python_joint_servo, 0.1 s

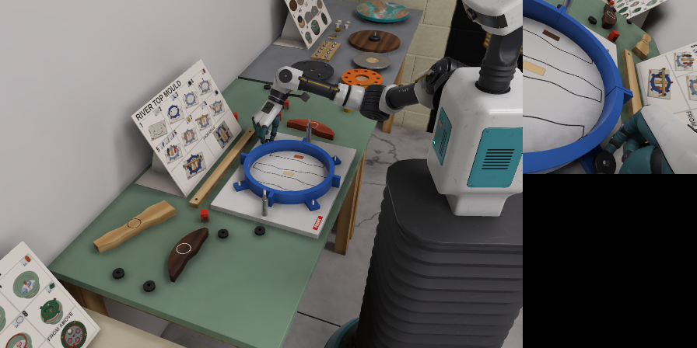R joints 25 47 76 75 -83 -57, 482 -463 48, 0 1 -100, 66 75 1, 11, tips 14 28 124, 15 64 125, 7 44 70, -10 40 62, -21 40 56. Torso joints 371. Base. Camera 442 907 970, 4 -79 -61, -100 -4 -1
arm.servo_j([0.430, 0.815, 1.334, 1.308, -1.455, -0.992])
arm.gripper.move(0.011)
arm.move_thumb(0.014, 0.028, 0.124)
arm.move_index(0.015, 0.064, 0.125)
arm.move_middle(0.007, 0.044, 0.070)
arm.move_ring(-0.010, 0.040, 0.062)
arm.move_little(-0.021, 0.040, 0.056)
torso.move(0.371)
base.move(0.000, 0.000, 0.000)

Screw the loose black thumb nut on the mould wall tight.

arm.servo_j([0.366, 0.840, 1.406, 1.291, -1.364, -0.849])
arm.gripper.move(0.000)
arm.move_thumb(0.018, 0.058, 0.112)
arm.move_index(0.020, 0.037, 0.114)
arm.move_middle(0.007, 0.044, 0.067)
arm.move_ring(-0.010, 0.040, 0.060)
arm.move_little(-0.021, 0.040, 0.054)
